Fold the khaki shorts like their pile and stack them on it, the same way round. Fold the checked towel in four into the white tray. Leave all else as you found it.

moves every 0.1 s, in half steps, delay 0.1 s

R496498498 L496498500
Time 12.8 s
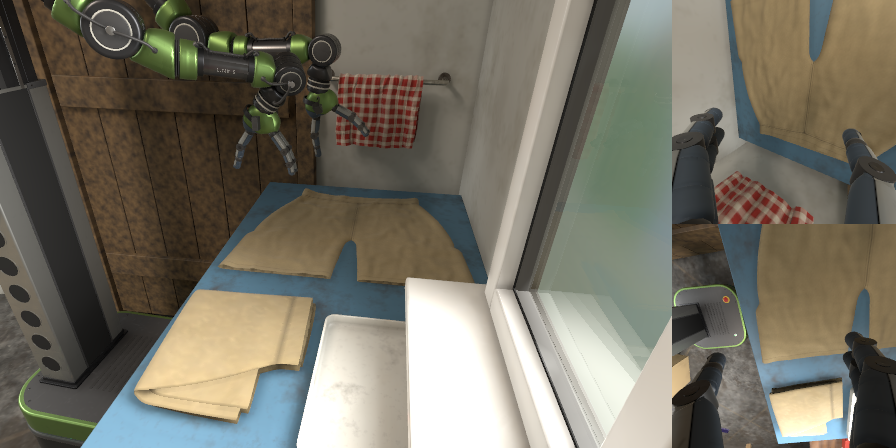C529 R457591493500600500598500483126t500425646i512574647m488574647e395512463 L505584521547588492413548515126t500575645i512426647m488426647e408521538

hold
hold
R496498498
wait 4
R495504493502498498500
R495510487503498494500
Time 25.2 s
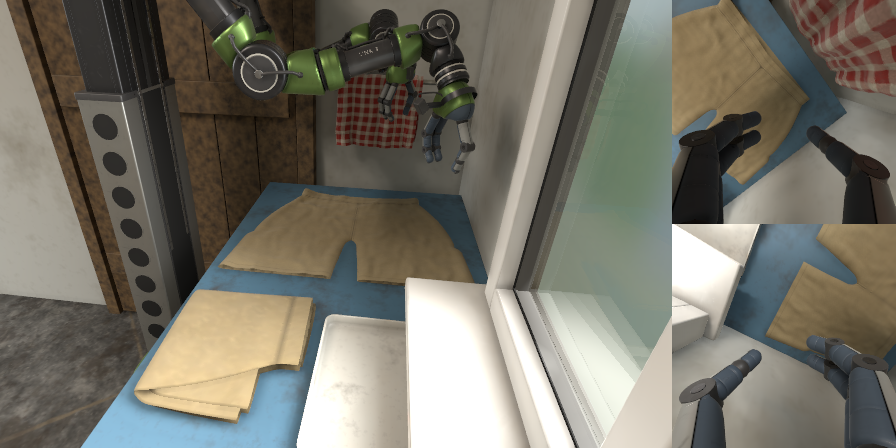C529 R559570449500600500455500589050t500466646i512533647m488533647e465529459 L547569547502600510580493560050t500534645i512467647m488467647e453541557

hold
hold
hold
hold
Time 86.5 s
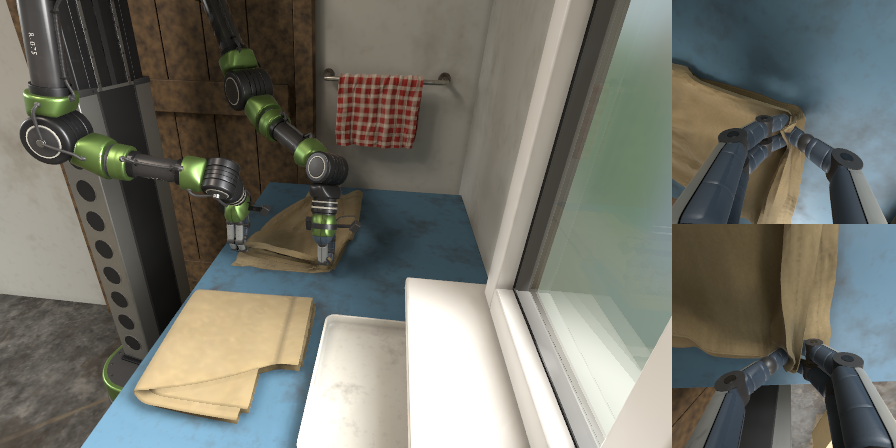C529 R442640477500600505488505401000t500497644i512512645m488509647e356563458 L497641462503597525487525404000t500508643i512497646m488498646e443551525

hold
Rt500524484i500483492m500478488
R498498500498500500500t500502495i500499498m500496496
R498498498t500476501i500518501m500519499
Rt500468502i500524502m500526500
R498500498t500465502i500524502m500529501
R498500498t500482500i500513500m500515500
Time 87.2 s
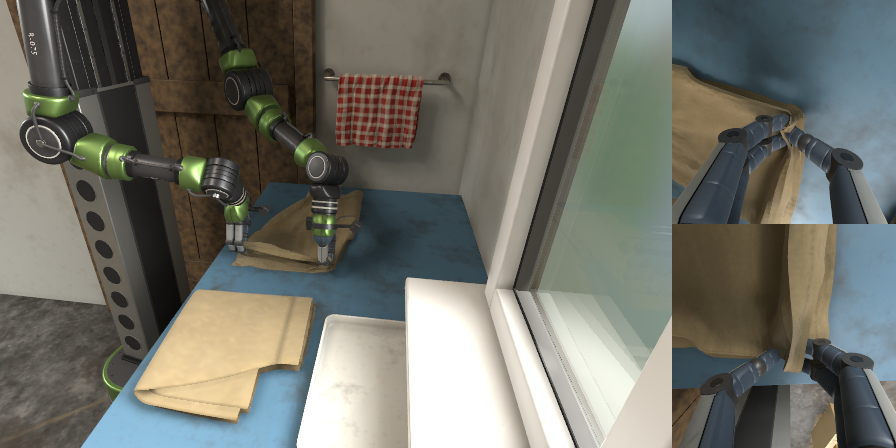C529 R442640476500600504488504401026t500480645i512524646m488522646e356563458 L497641462503597525487525404000t500508643i512497646m488498646e443551525

R498500498t500494500i500505500m500505500
R498498498i500501500
R498498498
R498498498i500499500
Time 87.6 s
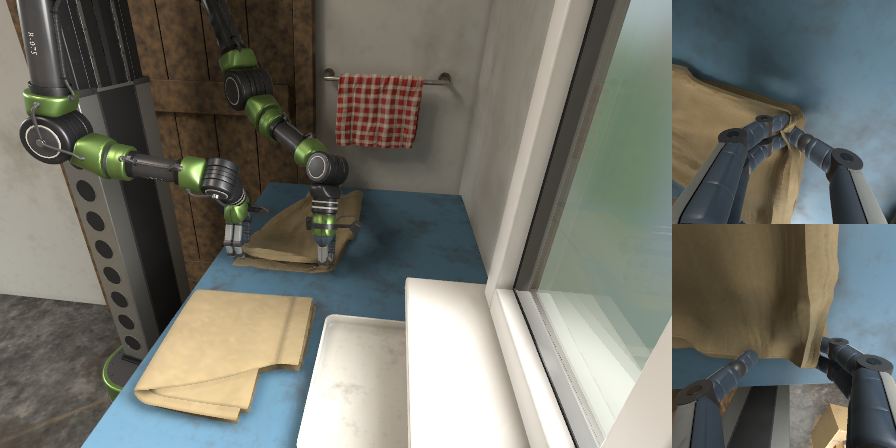C529 R442641476500600504488504401057t500462645i512537647m488536646e356563458 L497641462503597525487525404000t500508643i512497646m488498646e443551525

R498500498
R498500498
R498500498
R498498498
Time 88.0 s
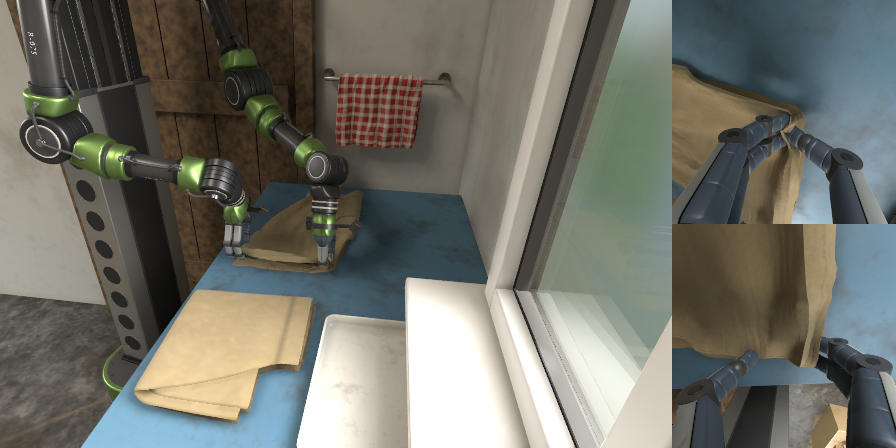C529 R442641475501600504488504401056t500463646i512536647m488536646e356563459 L497641462503597525487525404000t500508643i512497646m488498646e443551525

hold
hold
hold
R502500500
R506502501
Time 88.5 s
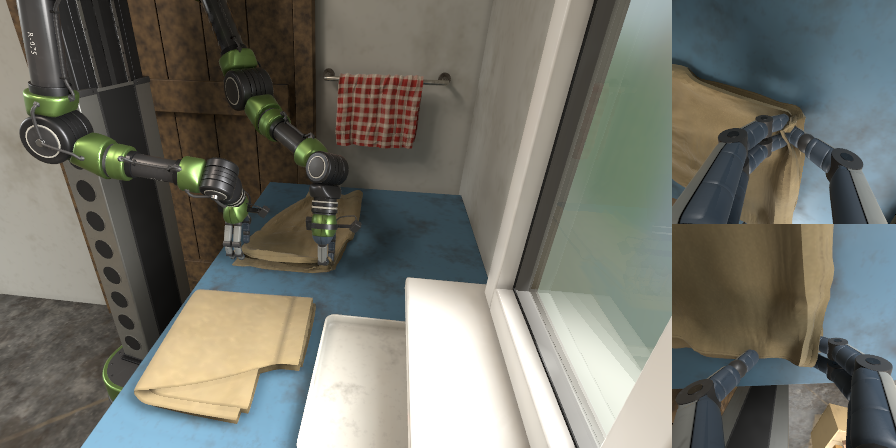C529 R441640475500600504488504401056t500463646i512536647m488536646e356563459 L497641462503597525487525404000t500508643i512497646m488498646e443551525

R508506501498500500500
R510508501
R510508501
R508510499498500500500
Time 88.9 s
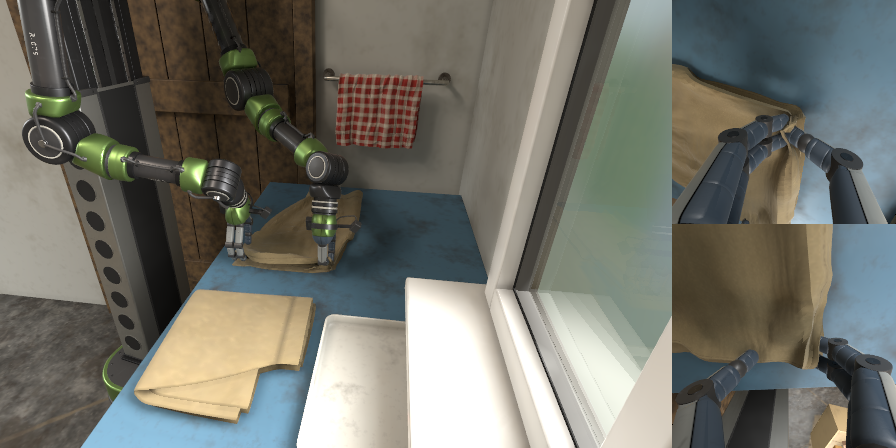C529 R443641475500600504488504401056t500463646i512536647m488536646e357563459 L497641462503597525487525404000t500508643i512497646m488498646e443551525

R506510499
R504512500
R502512500
R502510502
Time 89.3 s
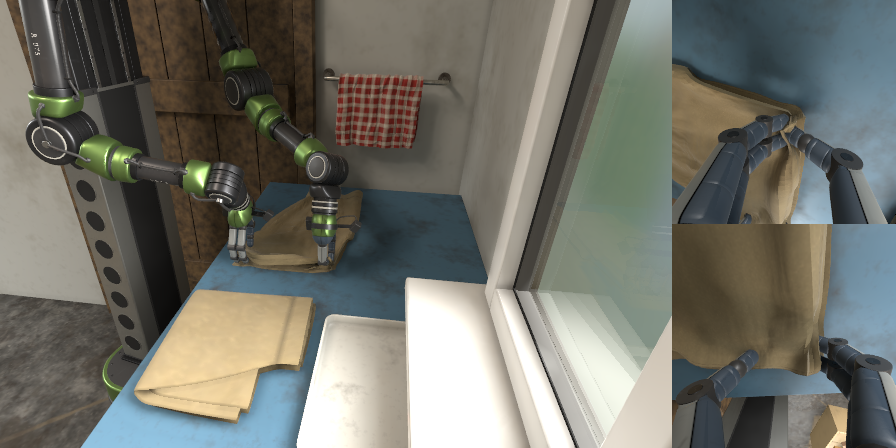C529 R444643474500600503488503401056t500463646i512536647m488536646e359564458 L497641462503597525487525404000t500508643i512497646m488498646e443551525

hold
R500506502
hold
R500506500500500500500
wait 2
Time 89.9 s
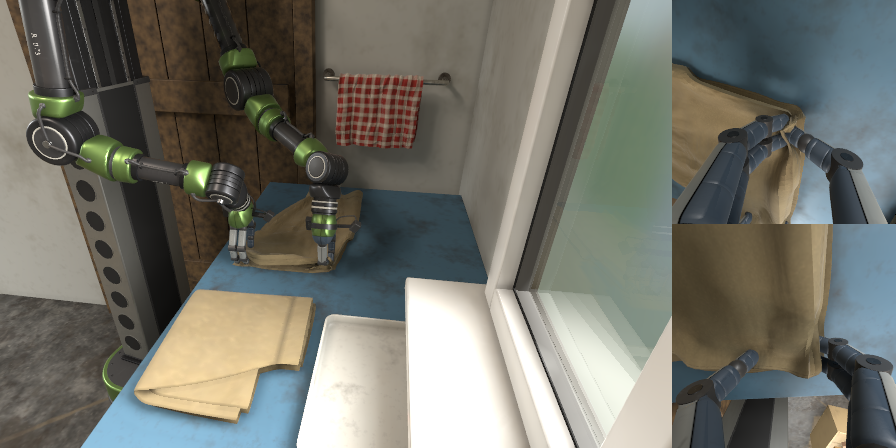C529 R444644474500600503488503401056t500463646i512536646m488536646e359564458 L497641462503597525487525404000t500508643i512497646m488498646e444551525

R500506502t500505500i500495500m500495500
R500506504
R499506506t500505500
R497506508t500505500i500495500m500495500
R497506508t500505500
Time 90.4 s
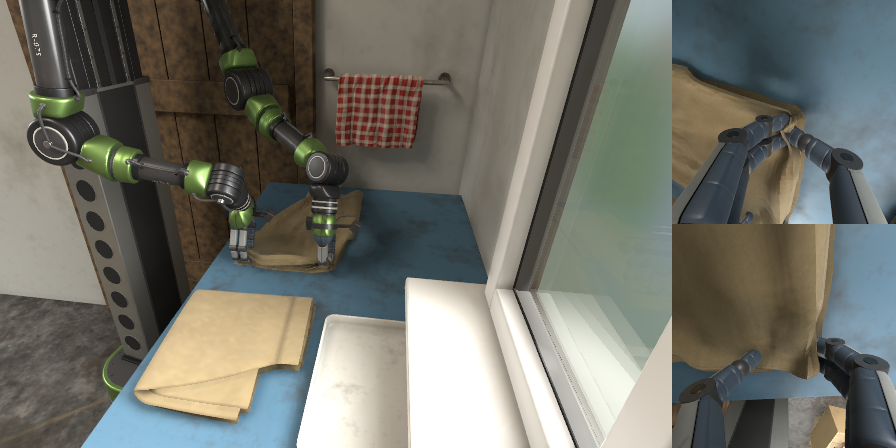C529 R445644475501600503488503401049t500467645i512532646m488533646e359564458 L497641462503597525487525404000t500508643i512497646m488498646e444551525

Rt500505500i500496500m500496500
R497506506t500505500i500496500m500496500
R497506506t500505500i500496500m500496500
R497506506502500500500t500505500i500496501m500496501
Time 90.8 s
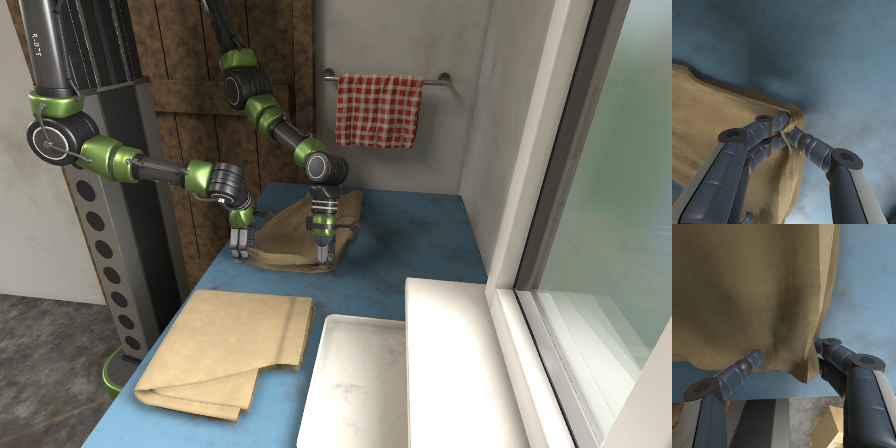C529 R445644476501600503488503401042t500470646i512529646m488529646e359564458 L497641462503597525487525404000t500508643i512497646m488498646e444551525

R497506506t500505500i500496501m500496501
R497506506t500505500i500496500m500496500
R497506508t500505500i500495500m500495500
R499508508t500505500i500495500m500495500
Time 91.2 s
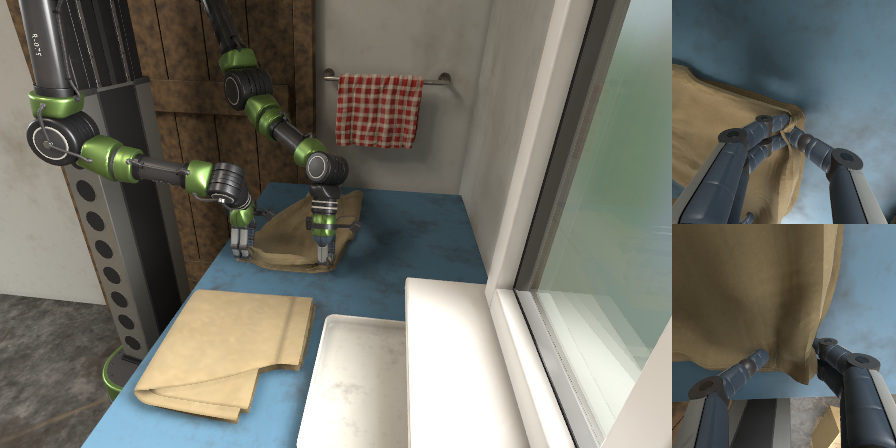C529 R445644476501600504488504401034t500475646i512526647m488525646e359564458 L497641462503597525487525404000t500508643i512497646m488498646e444551525

R497506508t500505500i500495500m500495500
R497506508t500505500i500495500m500495500
R497506506t500505500i500495500m500495500
R497508506t500505500i500495500m500496500
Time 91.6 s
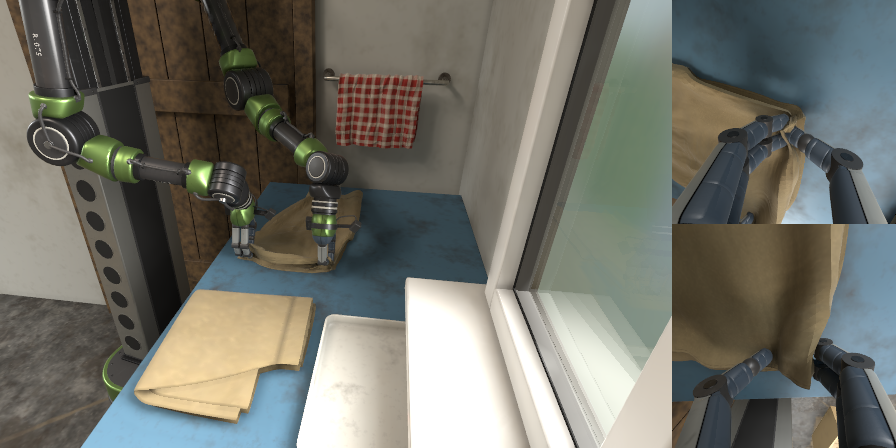C529 R445644478501600504488504401024t500479646i512521646m488519646e359564458 L497641462503597525487525404000t500508643i512497646m488498646e443551525

R497508506t500505500i500495500m500496500
Rt500500499i500495500m500496500
R498508502500500500500t500499500i500495500m500496500
Ri500495500m500496500
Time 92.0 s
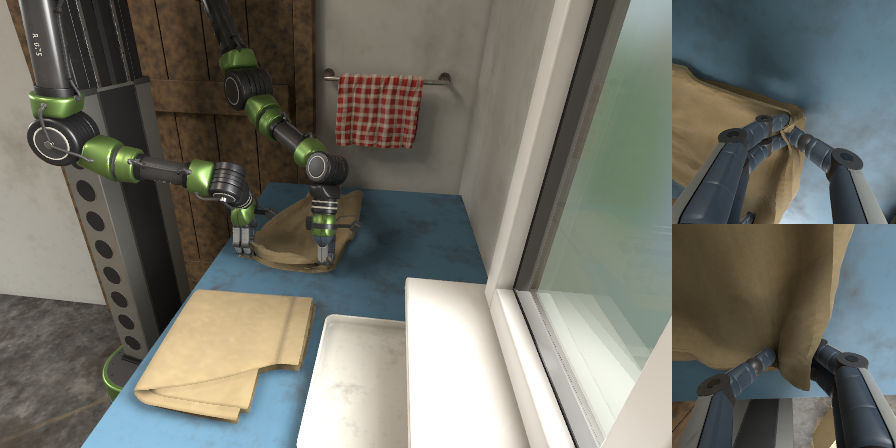C529 R445644478501600504488504401017t500482645i512516646m488515646e360564458 L497641462503597525487525404000t500508643i512497646m488498646e443551525

R496506502i500495500m500496500
Ri500495500m500496500
Ri500495500m500496500
Ri500495500m500496500
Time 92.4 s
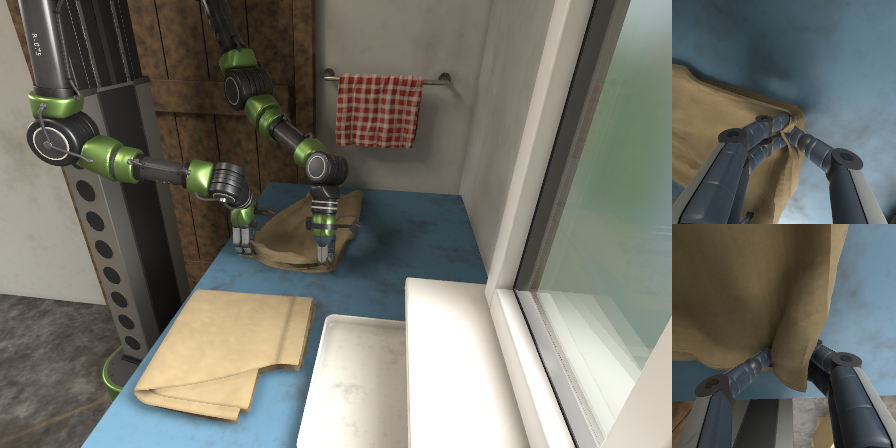C529 R445644478501600504488505401013t500481645i512511646m488511646e359564458 L497641462503597525487525404000t500508643i512497646m488498646e443551525

Ri500495500m500496500
Ri500495500m500496500
Ri500495500m500496500
Ri500494500m500495500
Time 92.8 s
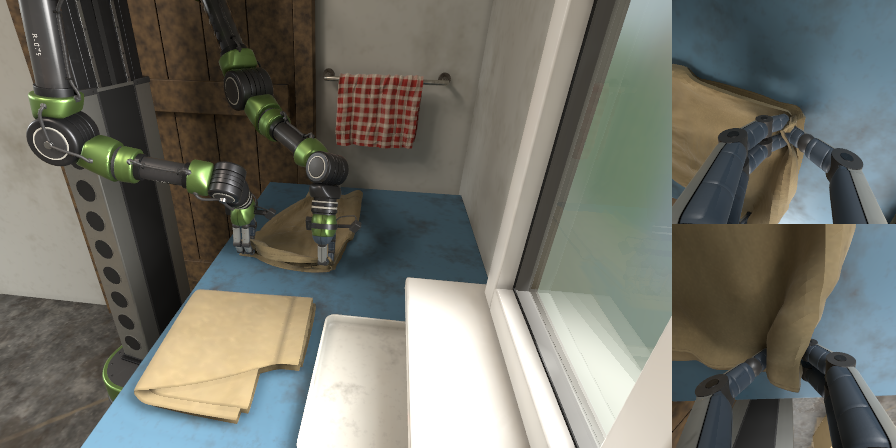C529 R445644478501600504488505401010t500481645i512508647m488507646e359564458 L497641462503597525487525404000t500508643i512497646m488498646e443551525

Ri500494500m500495500
Ri500499499m500495500
Rt500505499i500496498m500497499
Rt500517493i500486493m500488493
R498504504t500528486i500478488m500480488 L500496504
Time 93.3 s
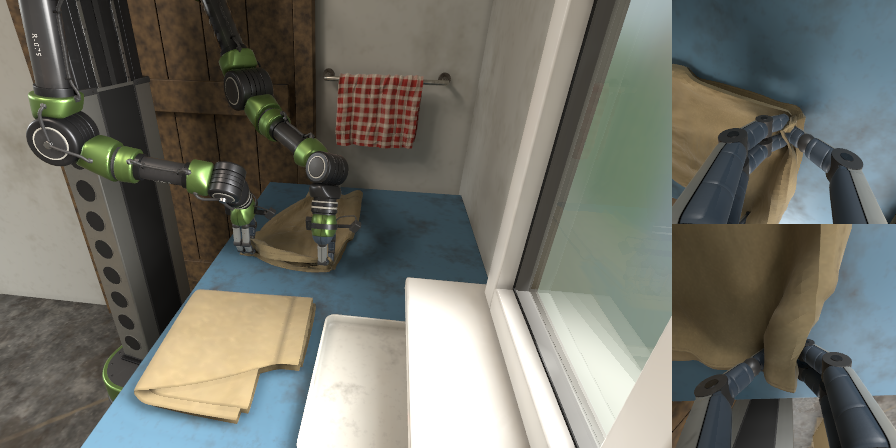C529 R445644478501600504488505401008t500480646i512505647m488504647e359564458 L497641462503597525487525404000t500508643i512497646m488498646e443551525

R497500506t500531483i500475485m500477486 L499490506498500500500
R497492508 L501482510496500500500
R497482512t500528485 L500474514
R498472516i500476486 L501464522494500501500
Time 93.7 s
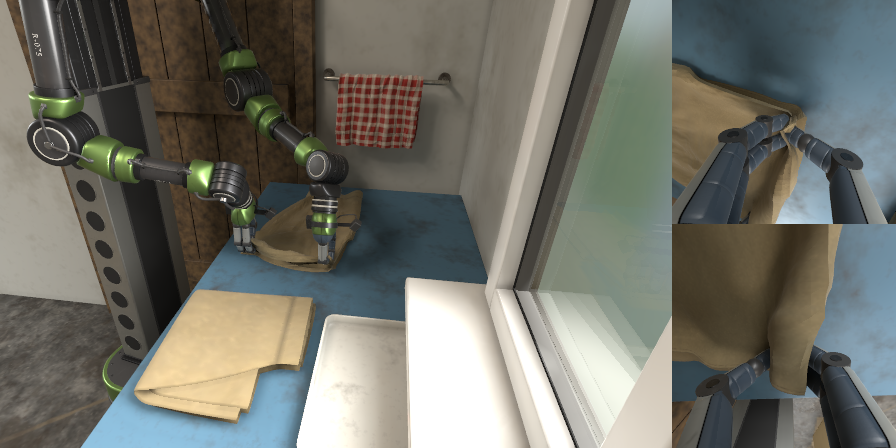C529 R445643479501600504488504401002t500484643i512503646m488503646e359564458 L497640463503597524487524404000t500508643i512497646m488498646e443552526

R500466520 L501458526492500501500
R501462522 L503456530492500501500
R501462522 L502456532492500501500
R503464525 L504458535492500501500
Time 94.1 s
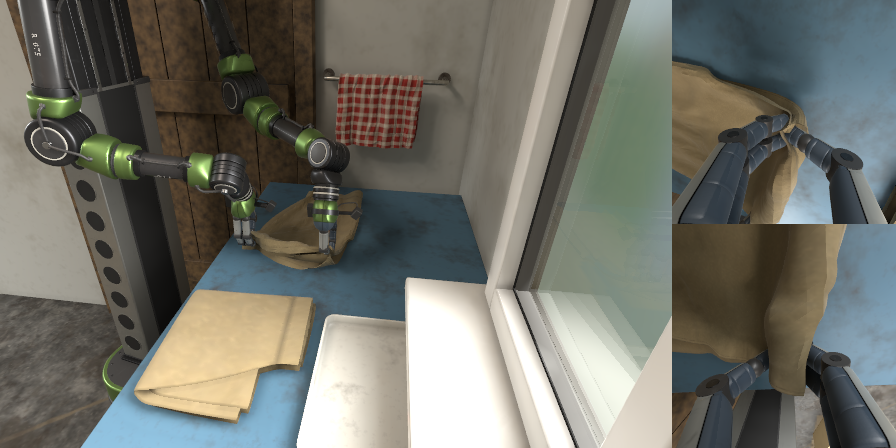C529 R445639481501600504488504401002t500484644i512503646m488503646e358564457 L497634466503598520487520403000t500508643i512498646m488498646e439555532

R503466527 L506458537492500501500
R503466529 L506460539492500501500
R503466530498500502500 L505462541492500501500
R502468532 L505464543494500501500
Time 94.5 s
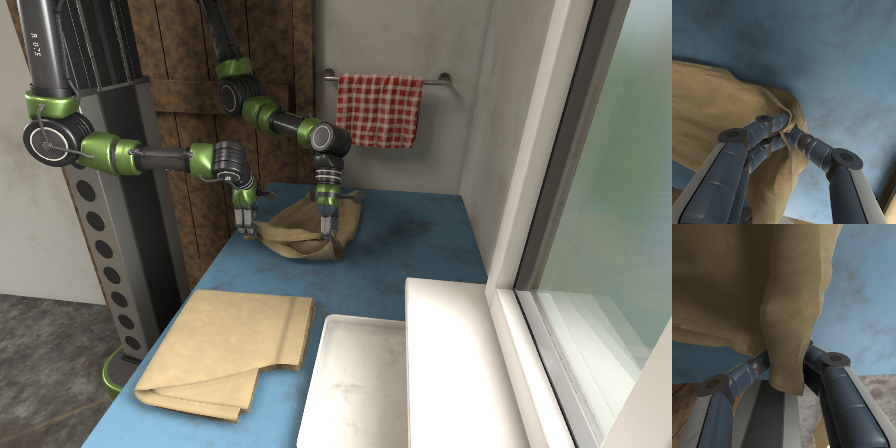C529 R446633485501600504488504401002t500484644i512503646m488503646e358564456 L498627472502599515487516402000t500508643i512497646m488498646e436558538

R504470535 L505464545494500501500
R504472537 L507466547494500501500
R506472537 L506470549494500501500
R504474539498500500500 L506474549492500501500
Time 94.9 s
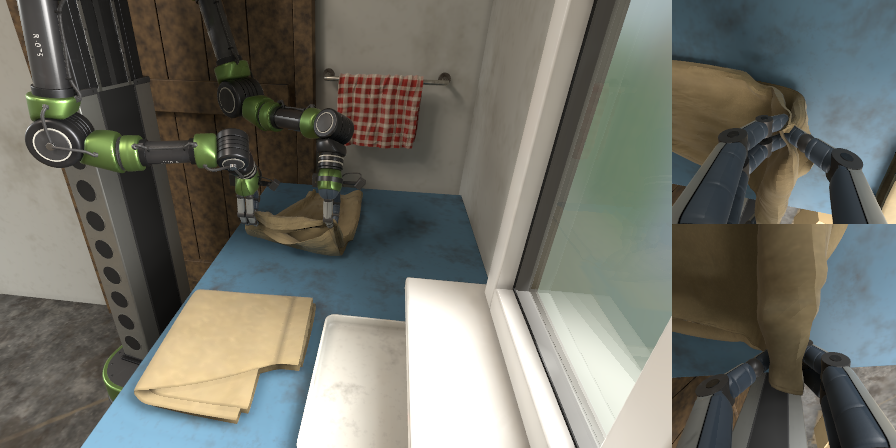C529 R446628490500600503488503401002t500484644i512503646m488503646e360564455 L499622478502599512487512402000t500508643i512497646m488498646e433560543

R504478539 L506478549492500501500
R504480539 L506480549492500501500
R506484539 L506482549494500501500
R505484541498502500500 L506484551494500501500
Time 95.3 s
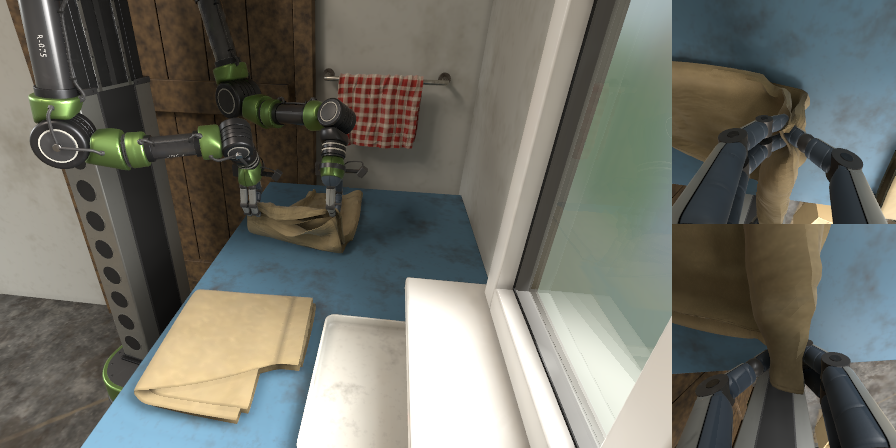C529 R447625496500600502488502401002t500484644i512503646m488503646e362564454 L501618486501600507487507401000t500508643i512497646m488498646e431562548

R505486543 L506484553494500501500
R503488543 L506486555494500501500
R503490543 L506488553494500499500
R504490539500500500500 L504492549494500499500
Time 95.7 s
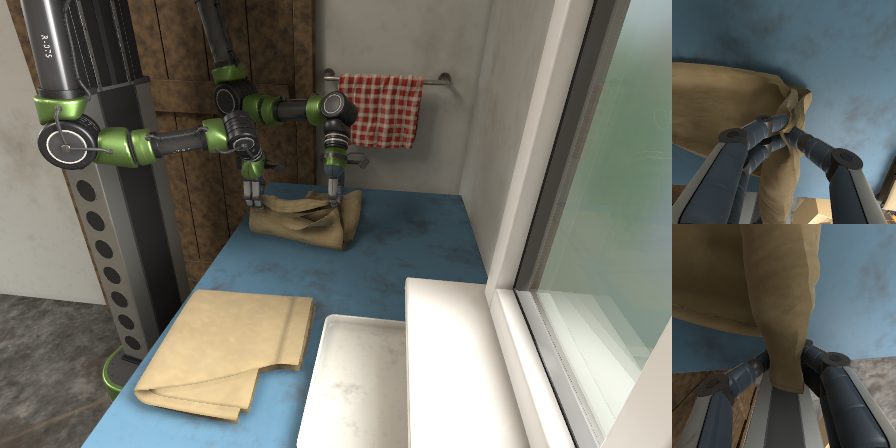C529 R448623503500600501487501401002t500484644i512503646m488503646e365565454 L502616494500600503487503401000t500508643i512497646m488498646e429563552

R504492533 L503494541
R501494524 L503496529
R500498516 L502498520
hold
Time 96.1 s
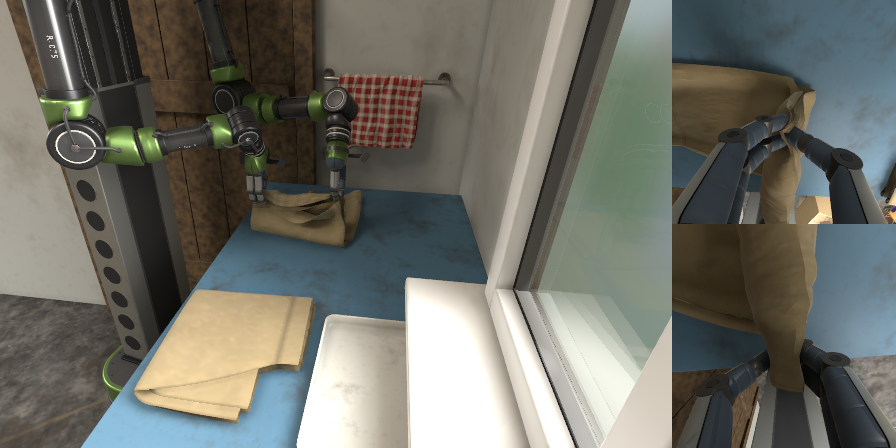C529 R449622508500600501487501401002t500484644i512503646m488503646e368565455 L503615501501600500487500401000t500508643i512497646m488498646e427563555

hold
R498498500498500500500
R498498500
hold
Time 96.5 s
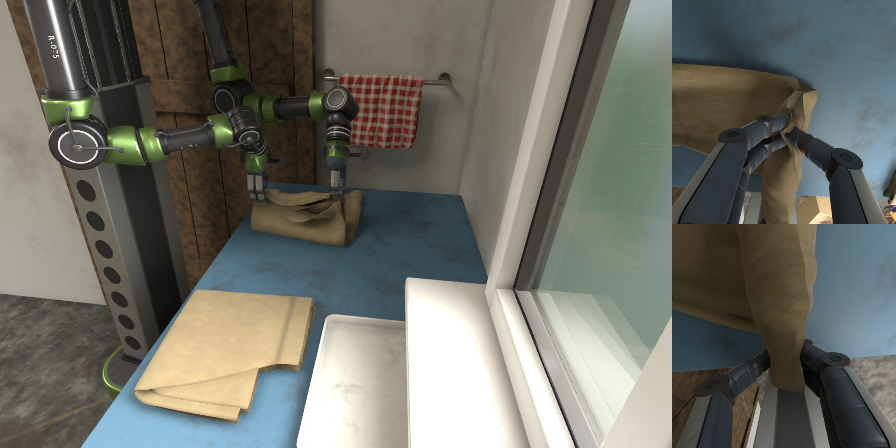C529 R449622509500600501487501401002t500484644i512503646m488503646e369565455 L503615502500600501487501401000t500508643i512497646m488498646e426563555

hold
R498500502 L500498502
R498500504 L499498506498500500500
R499500510 L500498514
